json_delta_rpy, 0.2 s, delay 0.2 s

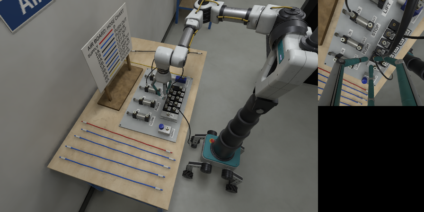R 508 48 997, 0 0 -100, -100 3 0, 23, tips 0 -18 199, 15 9 199, -15 9 200. Base. Camera 327 669 1841, 18 -53 -83, -95 -30 -1

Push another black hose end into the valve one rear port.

{"arm": {"position": {"x": 0.0, "y": -0.9, "z": 46.7}, "rotation": {"roll": 0.1, "pitch": 0.2, "yaw": -1.3}, "grip": 0.20, "thumb": {"thumb_x": 0.0, "thumb_y": -1.5, "thumb_z": 0.0}, "index": {"index_x": 1.6, "index_y": 1.0, "index_z": 0.0}}}
